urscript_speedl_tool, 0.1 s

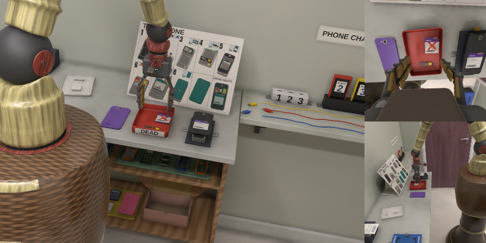R -27 745 1279, 1 100 1, 99 -1 -17, 87. Base. Camera 831, 5 53 84, 100 -9 0

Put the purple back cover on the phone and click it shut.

speedl(in_tool([-0.002, -0.249, 0.002, 0.00, 0.00, 0.00]), a=5)
rq_move(86)
set_base([0.000, 0.000, 0.00])
